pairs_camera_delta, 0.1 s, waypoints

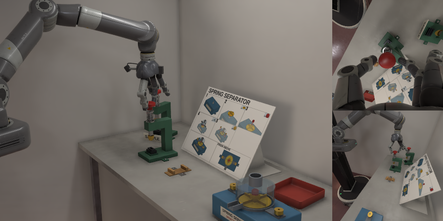R -68 -34 1851, 3 96 27, 38 -26 89, 58, tips 0 -41 176, 30 114 166, 0 40 178, -30 123 158. Base. Camera 1528, -3 -96 -27

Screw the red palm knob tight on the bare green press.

position x=+0 y=+0 z=+0 rotation rx=-0.8 ry=-25.5 rz=-7.2 grip=+1 thumb thumb_x=+0 thumb_y=-1 thumb_z=+0 index index_x=+0 index_y=+6 index_z=-5 middle middle_x=+0 middle_y=+0 middle_z=+0 ring ring_x=+0 ring_y=+1 ring_z=-1 | base forward=-1 left=+0 turn_left=+0.0
